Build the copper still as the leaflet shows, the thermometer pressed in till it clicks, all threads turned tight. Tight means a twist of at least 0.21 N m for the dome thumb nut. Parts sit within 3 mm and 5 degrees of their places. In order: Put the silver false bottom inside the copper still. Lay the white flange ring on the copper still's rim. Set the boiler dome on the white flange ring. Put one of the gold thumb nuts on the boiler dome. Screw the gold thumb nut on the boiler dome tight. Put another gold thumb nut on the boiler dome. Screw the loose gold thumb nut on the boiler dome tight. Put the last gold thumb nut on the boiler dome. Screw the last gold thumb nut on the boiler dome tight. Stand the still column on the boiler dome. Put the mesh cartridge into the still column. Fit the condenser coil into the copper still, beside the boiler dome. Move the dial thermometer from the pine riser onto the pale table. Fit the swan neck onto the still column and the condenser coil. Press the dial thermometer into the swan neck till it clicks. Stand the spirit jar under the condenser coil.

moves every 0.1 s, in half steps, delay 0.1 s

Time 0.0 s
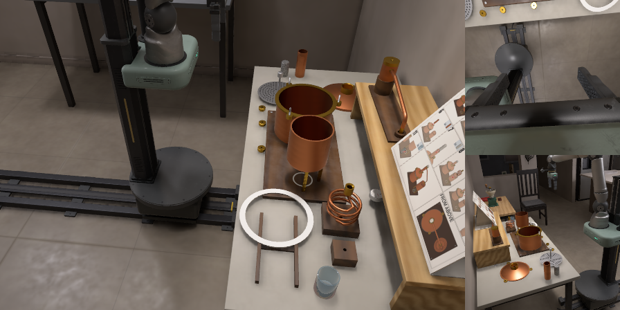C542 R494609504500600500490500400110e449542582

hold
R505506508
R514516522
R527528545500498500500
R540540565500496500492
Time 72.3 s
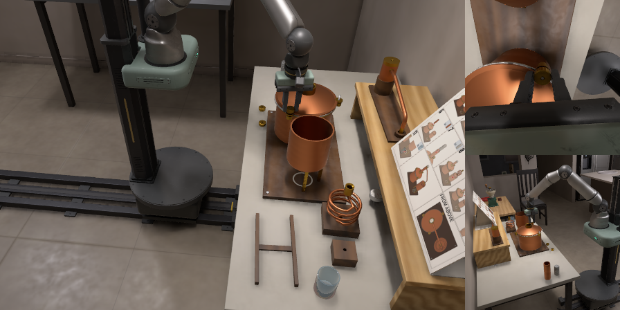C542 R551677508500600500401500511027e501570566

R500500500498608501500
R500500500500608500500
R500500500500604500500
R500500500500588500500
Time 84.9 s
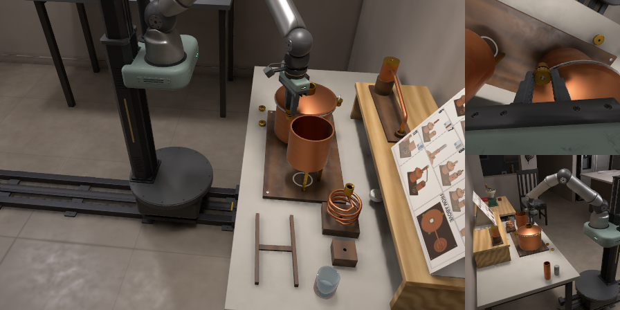C542 R551678508500600500469500595026e508574574

R500500500500528500513
R500500500500512500500
R500500500500498500500
R500502500500476500500
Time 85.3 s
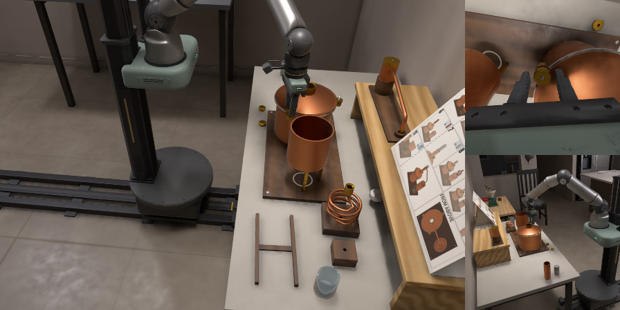C542 R551677508500600500486500599039e509575576

R500500500500454500500
R500500500500426500500
R500500500500402500500
R499500498500394500500
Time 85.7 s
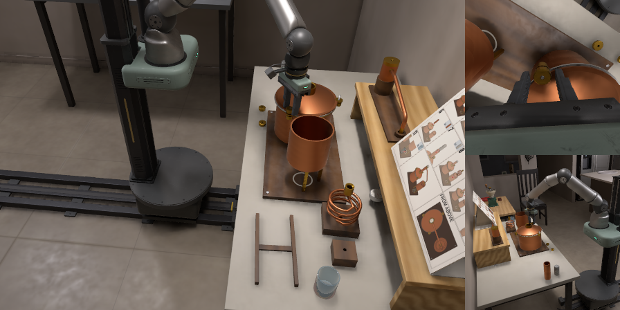C542 R551678509500600500445500584039e507573573

R500500500501392502500
R500500500500390500500
R500500500502390499500
R500500500502392499500
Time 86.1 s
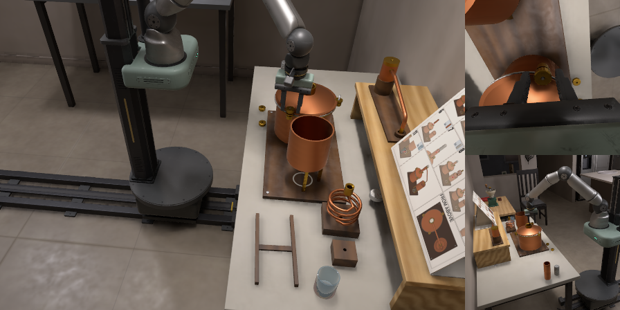C542 R551678508500600500401500516039e502570567

R500500500500392500500
R500500500500392500500
R500500500500392500500
R500500500500392500500
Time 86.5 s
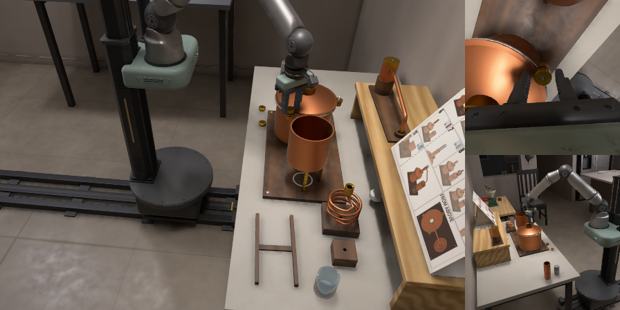C542 R551678508500600500421500439039e498569561

R500498500500392500500
R500500500500392500500
R500500500501392502500
R500500500501392502500
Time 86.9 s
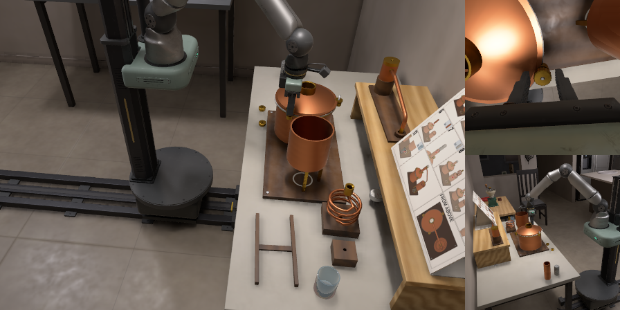C542 R551678509500600500491500400039e493568555

R500500500502392499500
R498500501502392499500
R500500500500390500500
R500500500500392500500
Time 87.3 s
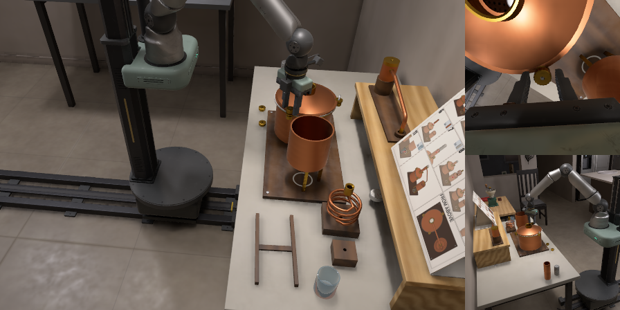C542 R551678509499600500567501426039e488568549

R500500500500396500500
R500500500500412500500
R500500500500432500500
R500500500502456499500
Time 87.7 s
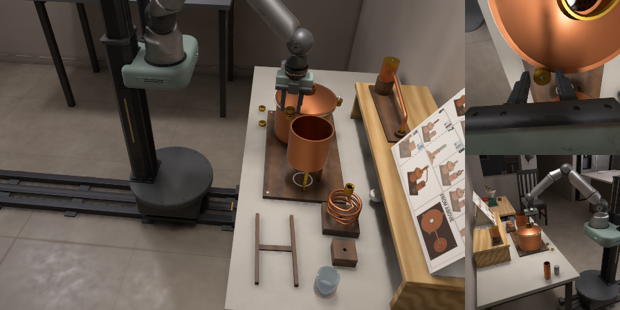C542 R551677509499600500599501489039e485569544

R500502500502472499481
hold
hold
hold
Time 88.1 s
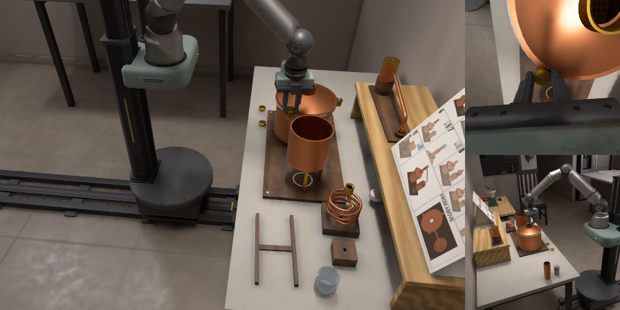C542 R551678508500600500600500506027e483570542

hold
R500500500500502500493
R500500500500500500504
R501500502500500500500
hold
R501500502500514500500
R500500500500538500500
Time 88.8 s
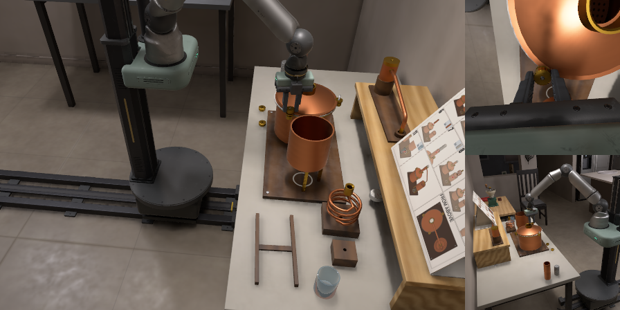C542 R551678508500600500600500505027e483570542

R500500500500564500500
R500500500498586501500
R501500502498600501500
R501500502500602500500
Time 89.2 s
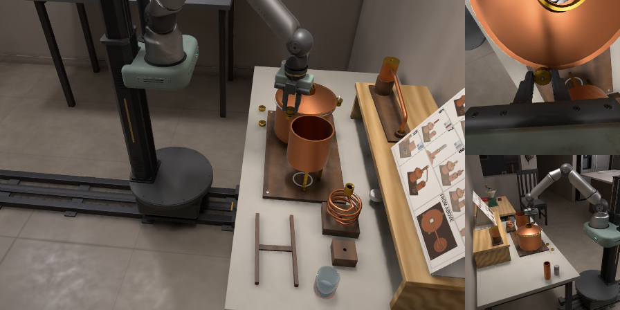C542 R551678508500600500588500453027e486569545

R501500502500602500500
R500500500500604500500
R500500500500604500500
R500500500498602501500
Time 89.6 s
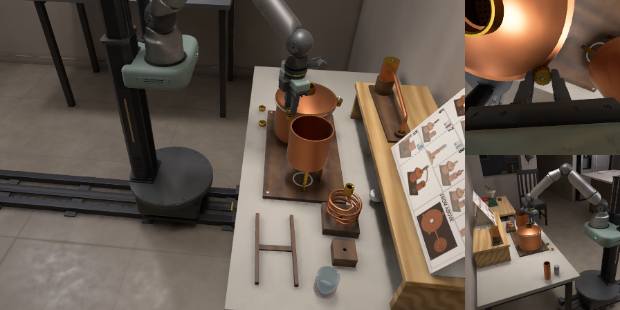C542 R551678508500600500529500404027e490568551

R501500502498602501500
R501500502500604500500
R500500500500604500500
R500500500498604501500
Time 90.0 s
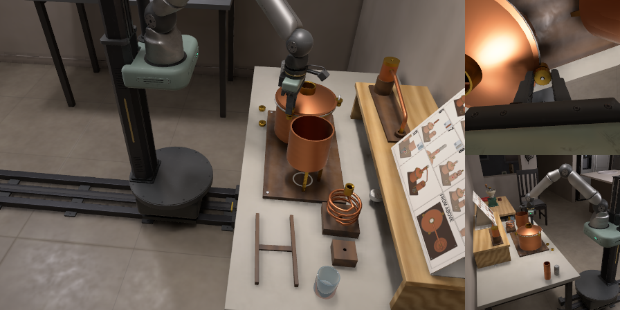C542 R551678508500600500453500412027e494568557

R500500500498604501500
R500500500500602500500
R500500500500602500500
R500500500498604501500
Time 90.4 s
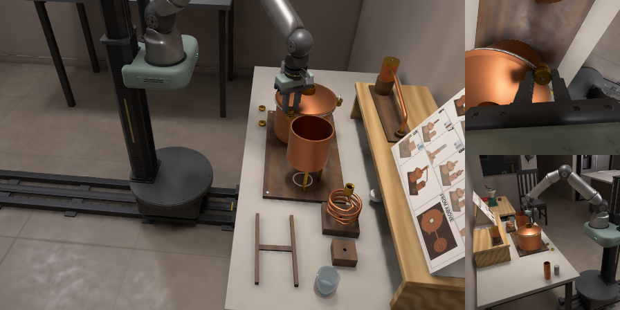C542 R551678509500600500402500480027e500569564

R500500500498604501500
R500500500500602500500
R500500500500594500500
R500500500500578500500
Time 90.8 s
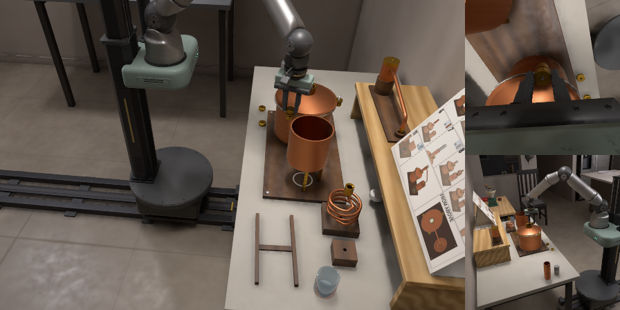C542 R551678508500600500411500546027e503571568

R500500500498562501500
R500500500498548501500
R500500500500536500500
R500500500500530500500
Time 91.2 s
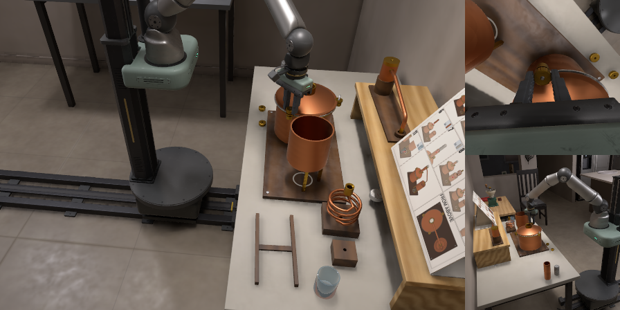C542 R551678509500600500438500579027e506572572

R500500500500522500500
hold
hold
R500500500500516500500
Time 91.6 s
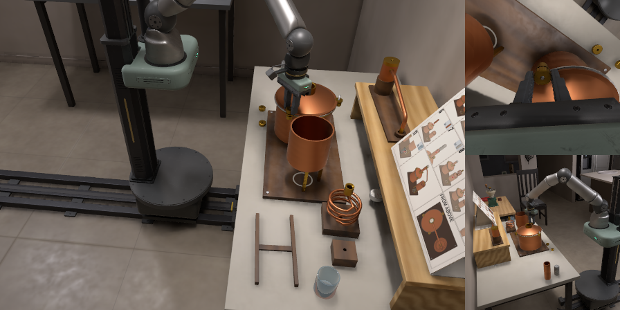C542 R551678509500600500448500585027e507573573

R500500500500532500500
R500500500500538500500
R500500500500538500500
R500500500500534500500
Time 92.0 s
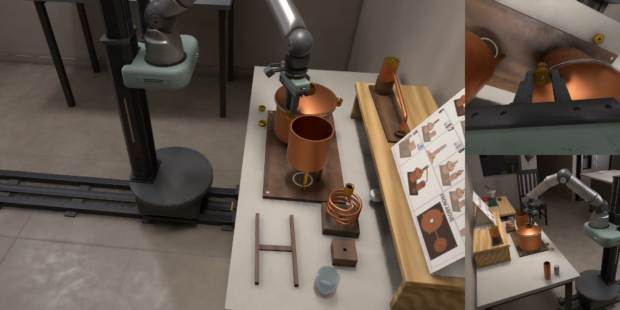C542 R551678508500600500468500595027e508574574

R500500500500528500500
R500500500500518500500
hold
hold
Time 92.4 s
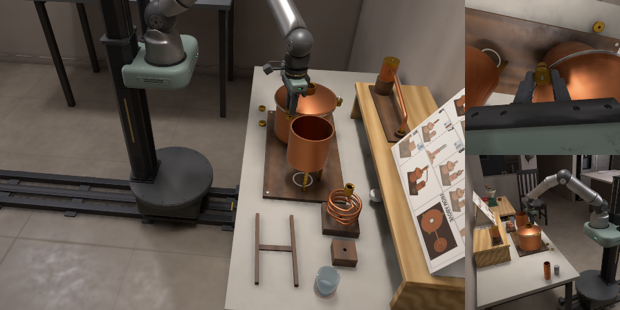C542 R551678509500600500483500599027e509575575

R500500500500502500513
hold
hold
hold
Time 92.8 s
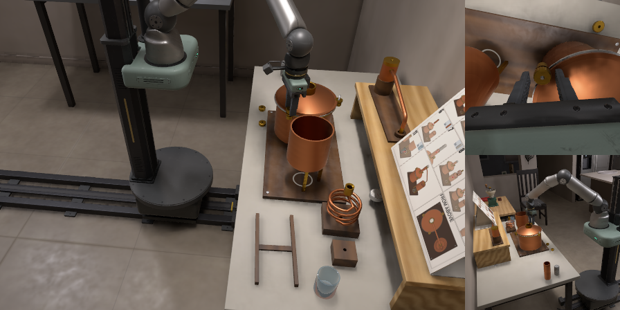C542 R551678508500600500484500599039e509575575

R498498501
R498482501
R496466505500494500500
R490458514499472503500
R485462524499448506500
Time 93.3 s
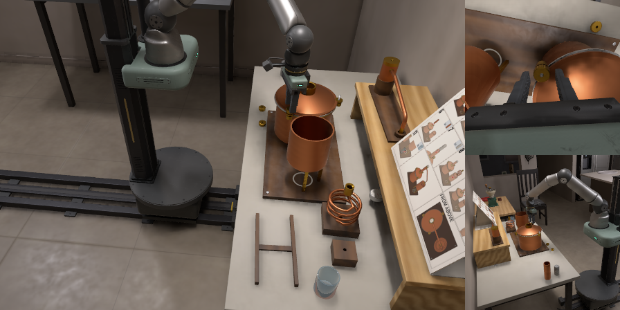C542 R551674509500600500483500598039e508573576

R484474527499434506500
R485486522498430504500
R487494520496430505500
R485494522496430505500
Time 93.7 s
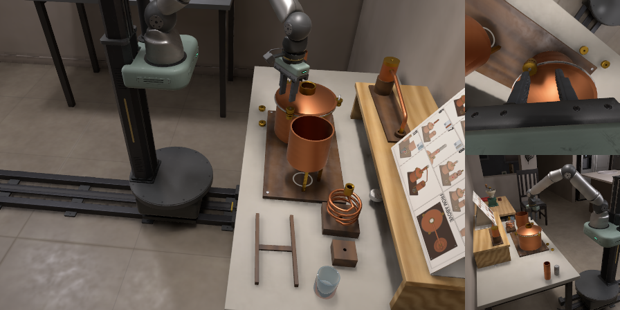C542 R547668514497600498441500581039e501566579

R487496520495430503500
R486500519497430502500
R487502520497430502500
R487500520494428502500
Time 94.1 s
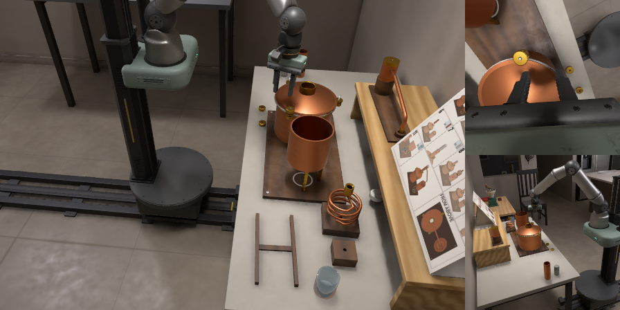C542 R544667519497600492408500539039e495560580

R488500522494428502500
R488502525496430501500
R487504523496430498500
R488504525496430498503
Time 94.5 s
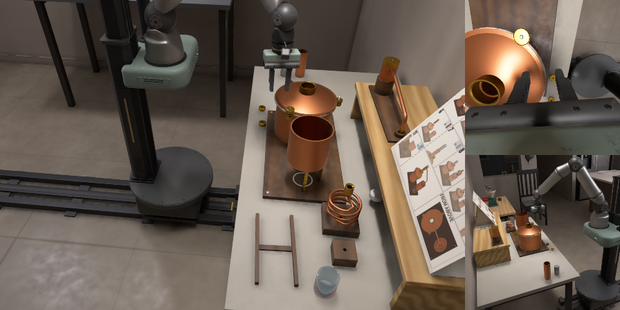C542 R542668523502599488401500485039e488555580

R488504525494430499500
R488506525494430499500
R485506529496430498500
R485508532498430497500
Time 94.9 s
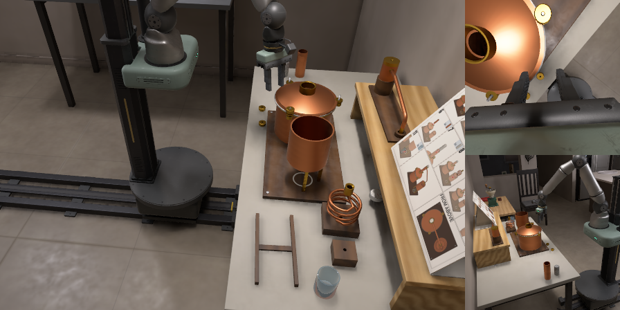C542 R539669529510599487423500437042e480551579

R484508534498430494500
R483510535498432494500
R479510540498444497500
R476512544499456498500
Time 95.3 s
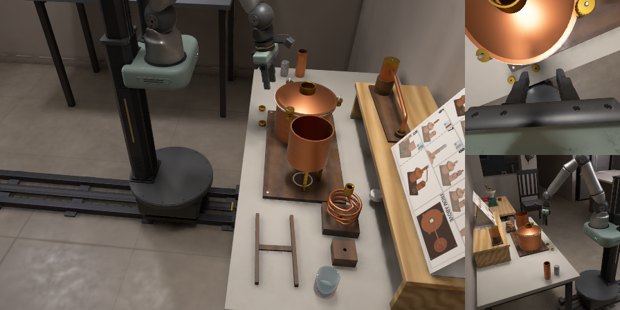C542 R535671536519598493465500406042e472548576

R479510540501470497500
R484508527502482499500
R493504514500492500500
hold
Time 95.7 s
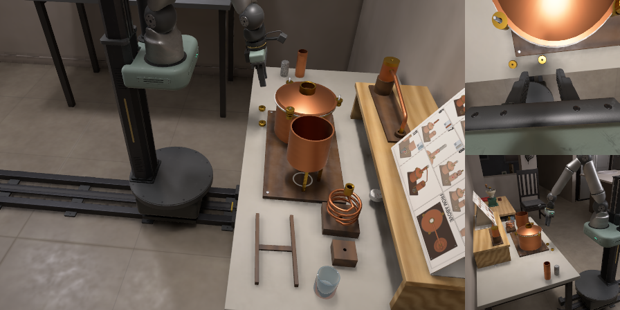C542 R531673544522597498489500401042e467547576

hold
hold
R500506500
R500516500e502514499
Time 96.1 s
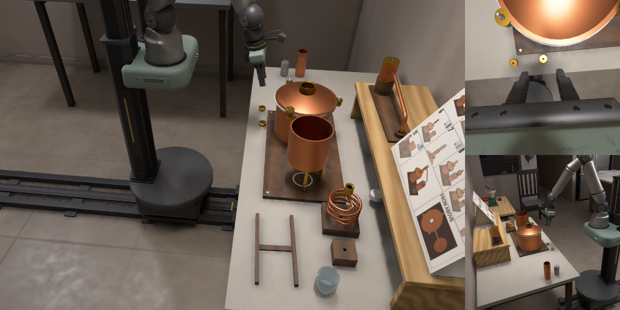C542 R531673545522598498490500401042e468547576

R500532500e500532500
R500544500e502542499
R500550500e505544497
R500546500e503542498
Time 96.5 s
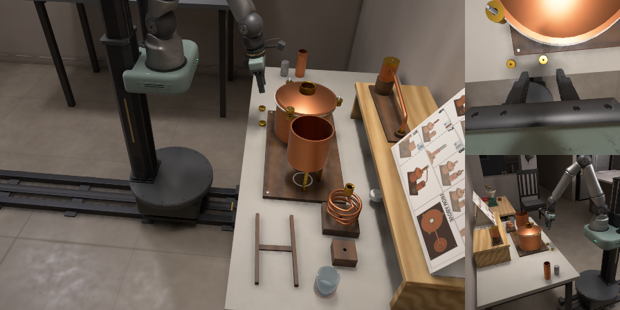C542 R531683545522598498490500401042e469555575

R500542500e502540499
R500538500e500540500
R500538500e498540501
R500536500e497540502
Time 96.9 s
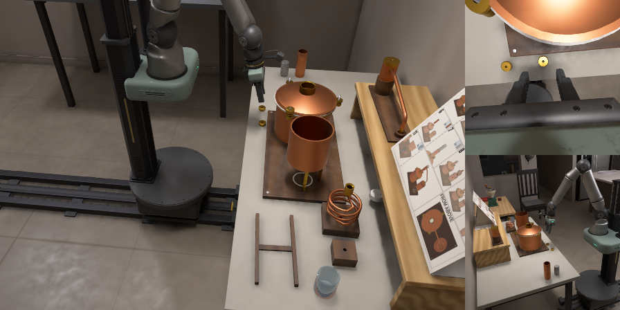C542 R531691545522598498490500401042e469562575

R500528500e492536505
R500514500e492522505
Re497506502
hold
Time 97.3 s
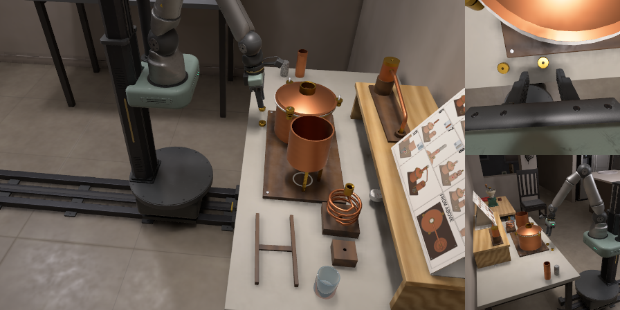C542 R531695545522598498490500401042e467569576

hold
hold
R493512500
R488526500
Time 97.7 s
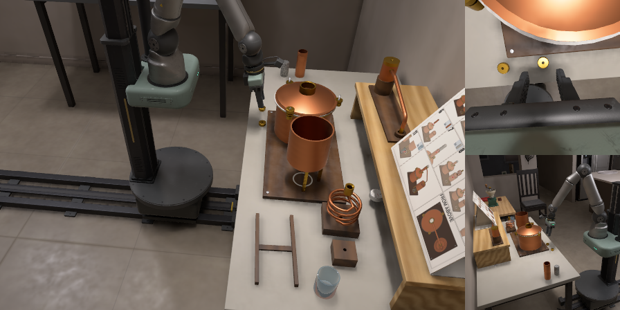C542 R531696545522598498490500401042e467569576

R494540499
R503550501
R507544500
R507530500
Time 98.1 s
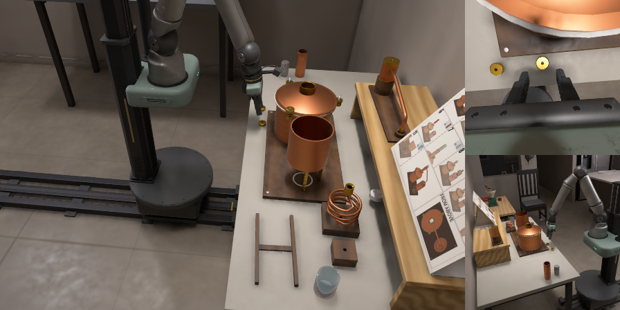C542 R530705545522598498490500401042e472572571

R503514501
R500504500
hold
hold
R504516499
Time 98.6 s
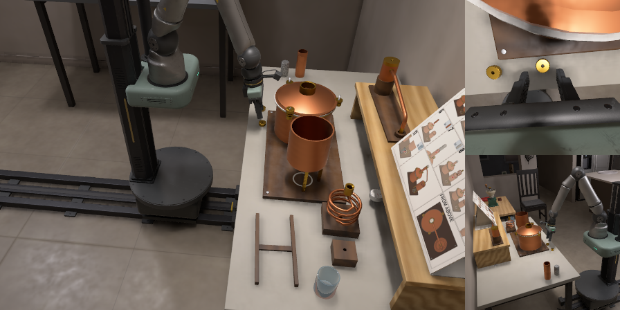C542 R530707545522598498490500401042e475573569

R508532497
R511542498
R509542499
R507534500
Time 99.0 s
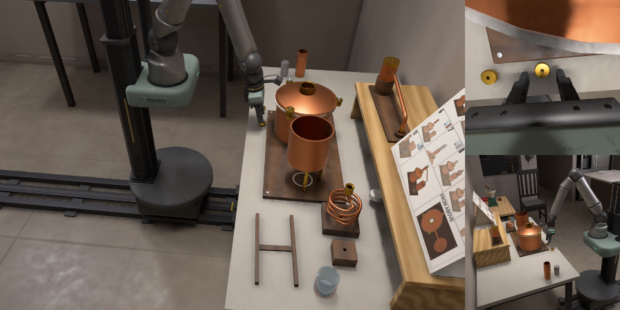C542 R532713545522598498490500401042e480577566

R504522499
hold
R502502499
R500500500502500499478
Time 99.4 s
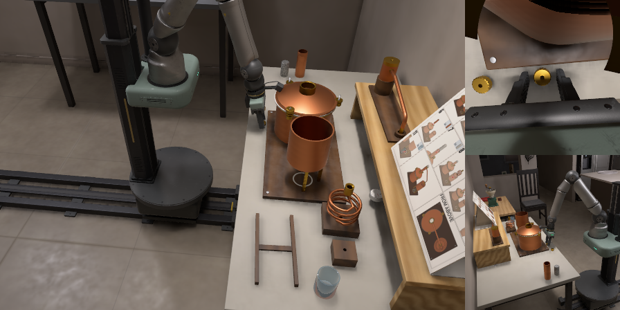C542 R533719545522598498490500401042e484580563

hold
R500500500500500500500
hold
R500500500
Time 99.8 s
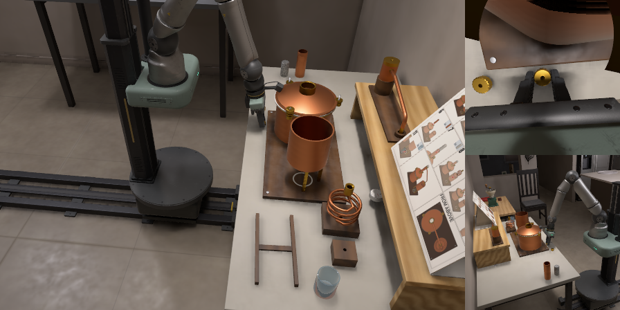C542 R533719545522597498490500401026e483580562

R499500498500500500493
R500500500500500500504
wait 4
R496484501
R491466504500498500500
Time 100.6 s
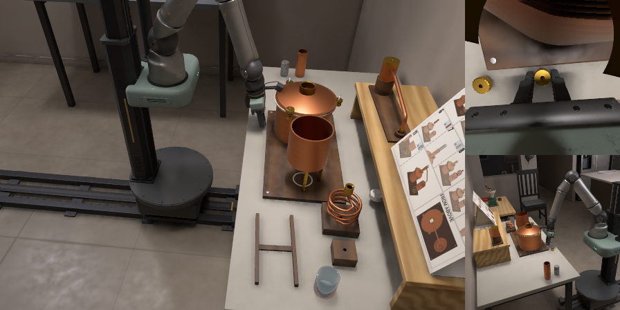C542 R533718545522597498490500401026e482579563

R485452510500494500500
R481442515500490500500
R484424520500472500500
R493408526500454500500
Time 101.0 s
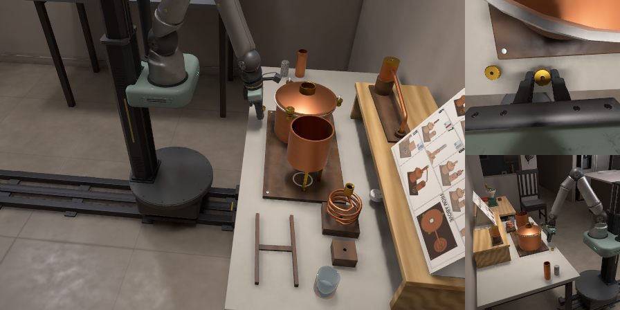C542 R530709546522597499494500400026e475574568

R509402528500440500500
R525404527500432500500
R535410525501428502500
R543418522501428502500
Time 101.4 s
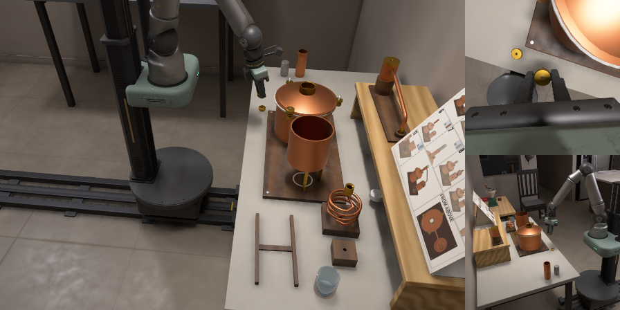C542 R532688552521597508536500407026e461567575

R551424516500428500500
R557432513502430499500
R556444509502436499500
R552458506500446500500
